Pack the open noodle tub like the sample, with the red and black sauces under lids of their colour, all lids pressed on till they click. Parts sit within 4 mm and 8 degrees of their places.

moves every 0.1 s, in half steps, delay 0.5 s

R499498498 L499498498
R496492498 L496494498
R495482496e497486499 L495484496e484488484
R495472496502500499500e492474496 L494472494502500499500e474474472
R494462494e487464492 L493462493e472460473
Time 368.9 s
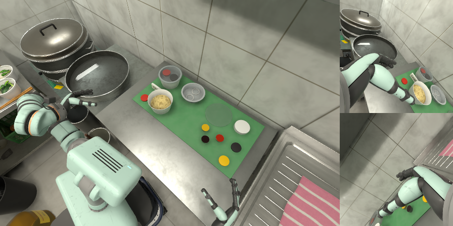C560 R536630263474489596595512528081t513490603i518589604m503590605e535682161 L421625343583541538550473418081t513510603i518411604m503411605e350639347

R494456494e487454492 L494456494e472450473
R496448498e489444491 L498450497e474442472
R499446498499500498500e490440492 L499446498e474440465
R499452498e490448492 L497452499502500499500e466444453
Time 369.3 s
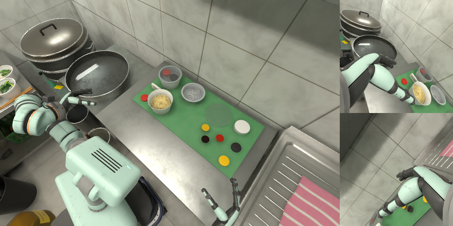C560 R536628263473489596595512528081t513490603i518589604m503590605e535680161 L421623343583541538550474418081t513510603i518411604m503411605e348638345

R499454498e490450492 L497454499e452442426
R499456498e490450492 L497454499e450434401
R498456497e490450492 L498456497e457430394
R499460498e491454494 L498460497e470434412
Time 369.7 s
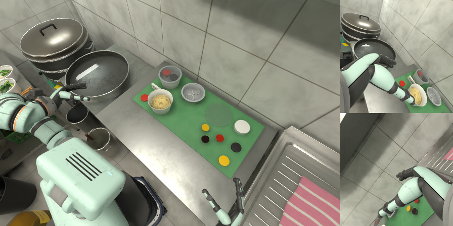C560 R535617262473489596595511528081t513490603i518589604m503590605e532670159 L420613342583541538550474418081t513510603i518411604m503411605e341627337

R500460500e491454494 L499458498499502498500e481436436
R500458500e491452494 L500456500e488438460
R498458501e491454494 L498460501e493442478
R498458501e492456496 L497460502500500500500e493444486
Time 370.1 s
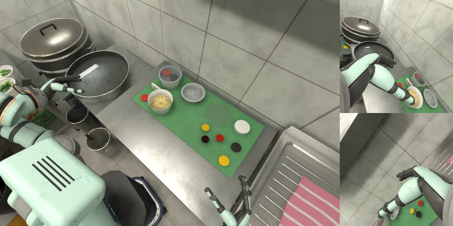C560 R535607262473489596595511528081t513490603i518589604m503590605e530658157 L420603342583540539551474418081t513510603i518411604m503410605e332613321

R497458499e492454496 L497458499e495442486
R497458499e492454496 L497458499e495444489
R499458498e493454497 L497456499e496446493
R500458500e493456497 L499458498e496446498
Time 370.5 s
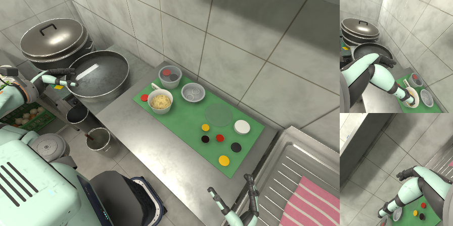C560 R535599262473489596595511528081t513490603i518589604m503590605e528648156 L421594342583540538550473418081t513510603i518411604m503410605e327598306

R500458500e494456499 L500458500e497446499
R498458501e494456499 L498458501e499446498
R498458501499500503500e496454498 L498458501e499446498
R500460500e493456497 L500462500500500500500e499446498
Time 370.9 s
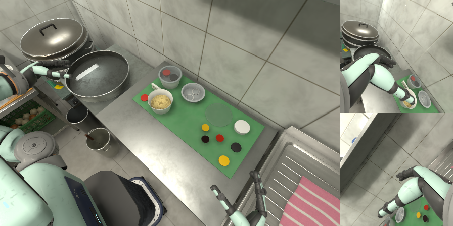C560 R535590262473489596595511528081t513490603i518589604m503590605e526638155 L420585342583540538550473418081t513510603i518411604m503410605e326585303

R500470500e493464497 L500470500e497448499
R501480502e493476497 L499480503e500464500
L499490503498500501500e502484499
hold
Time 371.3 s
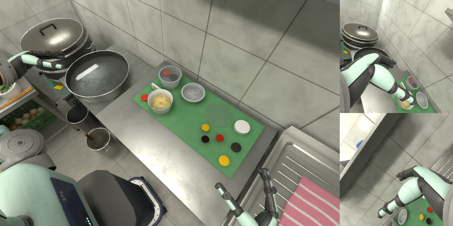C560 R536581263473489596595511528081t513490603i518589604m503590605e525628155 L421576342583540538550473418081t513510603i518411604m503410605e326573302

hold
hold
hold
hold
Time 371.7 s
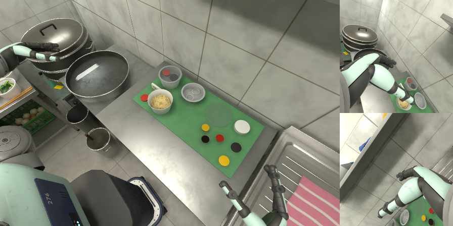C560 R536576263473489596595512528081t513490603i518589604m503590605e524620154 L421571342583541538550473418081t513510603i518411604m503410605e325562302

R496494501501500502500
R492492503504494507500 L499496498
R483486507512486514500e503506508
R475480510520478525500e503508508
R466470511527470537500e506516513
